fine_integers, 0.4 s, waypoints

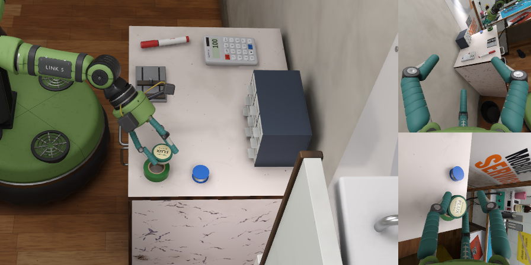R 458 -686 80, 60 -47 -64, 50 -40 77, 57. L 429 93 289, 34 -92 -18, -94 -34 -4, 102. Camera 381 -1560 1326, 10 59 -80, 99 -6 8
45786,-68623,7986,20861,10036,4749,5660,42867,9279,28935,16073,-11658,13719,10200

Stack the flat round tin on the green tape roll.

44601,-69478,7539,20908,9875,4644,5165,42891,9296,28929,16082,-11660,13723,10198
